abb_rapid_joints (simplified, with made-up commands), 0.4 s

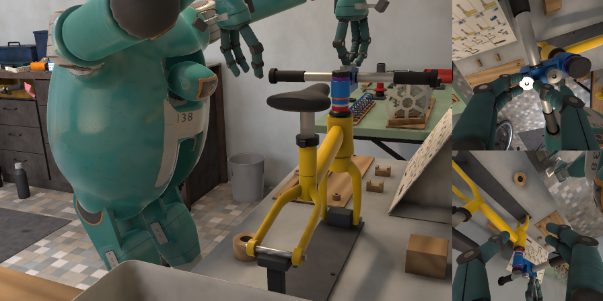R joints 102 54 -47 132 103 -95 -41, 318 -49 391, 16 22 -96, -81 59 0, 58, tips 0 -38 145, 12 37 147, -12 37 147. L joints 108 64 -70 98 -73 99 -47, 468 172 382, -1 -1 -100, -31 -95 1, 15, tips 0 17 145, 12 -16 146, -12 -14 146. Torso joints 463. Base. Camera 743 -920 522, -47 83 -30, 88 47 -6
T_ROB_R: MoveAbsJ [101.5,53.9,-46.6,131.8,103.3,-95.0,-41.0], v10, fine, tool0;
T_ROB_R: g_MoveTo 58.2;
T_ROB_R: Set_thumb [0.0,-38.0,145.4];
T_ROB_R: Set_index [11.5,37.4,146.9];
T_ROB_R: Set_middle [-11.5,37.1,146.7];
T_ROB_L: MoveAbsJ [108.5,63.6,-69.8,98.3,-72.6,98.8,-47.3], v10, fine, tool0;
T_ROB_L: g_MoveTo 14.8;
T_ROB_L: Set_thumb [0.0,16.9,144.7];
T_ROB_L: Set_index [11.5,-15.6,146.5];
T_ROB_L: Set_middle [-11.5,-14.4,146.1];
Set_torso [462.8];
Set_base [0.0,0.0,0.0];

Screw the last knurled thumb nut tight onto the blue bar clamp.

T_ROB_R: MoveAbsJ [101.3,54.0,-46.7,131.7,103.3,-95.0,-41.3], v10, fine, tool0;
T_ROB_R: g_MoveTo 57.6;
T_ROB_R: Set_thumb [0.0,-37.4,145.4];
T_ROB_R: Set_index [11.5,37.4,147.0];
T_ROB_R: Set_middle [-11.5,37.5,146.8];
T_ROB_L: MoveAbsJ [105.9,62.8,-66.1,98.4,-74.3,100.8,-92.6], v40, fine, tool0;
T_ROB_L: g_MoveTo 0.0;
T_ROB_L: Set_thumb [0.0,7.3,141.2];
T_ROB_L: Set_index [11.5,-5.1,143.5];
T_ROB_L: Set_middle [-11.5,-6.9,143.6];
Set_base [0.0,-0.2,0.0];
